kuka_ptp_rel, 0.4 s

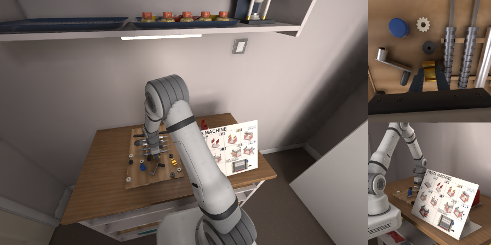R joints -26 39 111 0 30 -71, 509 215 898, 0 0 -100, 99 11 0, 25. Torso joints 569. Base. Camera 6 135 1608, 73 -14 -67, -18 -98 0

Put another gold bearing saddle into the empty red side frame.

PTP_REL {A1 2.64, A2 -7.82, A3 -0.05, A4 0.04, A5 7.81, A6 6.10}
GRIP(0.0)
